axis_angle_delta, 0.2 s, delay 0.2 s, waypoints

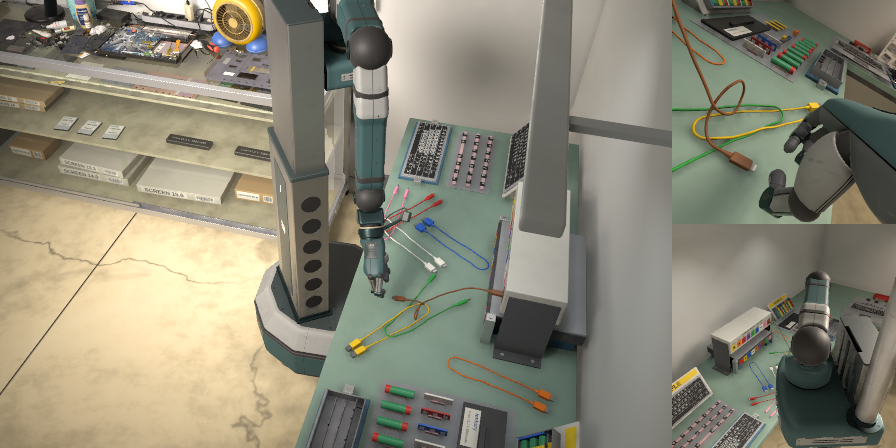R -36 -552 35, 24 -15 -96, -55 -84 0, 14, tips 17 27 106, 17 68 108, 6 44 74. Base. Camera -495 -1496 1255, 24 68 -69, 95 -33 0

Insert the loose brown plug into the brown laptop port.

position: 0.0 0.0 0.1; rotation: -0.56 -0.48 -0.67 0.7; gripper: 1.4; thumb: 0.0 -0.1 0.1; index: 0.0 0.1 0.0; middle: 0.0 0.0 -0.1
base: 0.0 0.0 0.0
